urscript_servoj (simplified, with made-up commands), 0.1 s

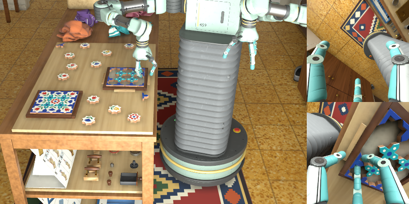R joints 83 66 -90 133 -130 105 -71, 352 -293 36, 0 0 -100, 27 -96 0, 38, tips 0 -42 147, 17 9 147, -17 8 147. L joints 108 43 -85 114 -115 125 -61, 425 190 224, 0 0 -100, 0 -100 0, 142, tips 0 82 147, 71 -41 147, -71 -41 147. Torso joints 268. Base. Camera 2071 231 1018, -81 -22 -54, -27 96 1
right: servoj([1.4425, 1.1530, -1.5639, 2.3299, -2.2696, 1.8413, -1.2426])
right: rq_move(187)
right: set_thumb([0.000, -0.042, 0.147])
right: set_index([0.017, 0.009, 0.147])
right: set_middle([-0.017, 0.008, 0.147])
left: servoj([1.8794, 0.7456, -1.4778, 1.9816, -2.0059, 2.1799, -1.0564])
left: rq_move(0)
left: set_thumb([0.000, 0.082, 0.147])
left: set_index([0.071, -0.041, 0.147])
left: set_middle([-0.071, -0.041, 0.147])
set_torso([0.268])
set_base([0.000, 0.000, 0.0000])

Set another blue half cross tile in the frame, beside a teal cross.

right: rq_move(128)
right: set_thumb([0.000, -0.050, 0.147])
right: set_index([0.036, 0.020, 0.147])
right: set_middle([-0.036, 0.020, 0.147])
set_base([0.000, 0.000, 0.0001])
